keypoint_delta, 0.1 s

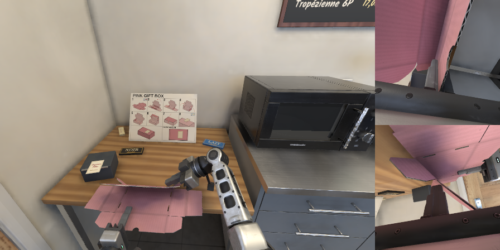R -70 452 414, -82 57 5, -6 0 -100, 0. L -210 522 345, 6 0 100, 0 100 0, 2. Base. Camera 523, 0 45 89, 100 0 0

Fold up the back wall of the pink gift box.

R502494529500500500500500500 L500500500500495500500504500 B500500500
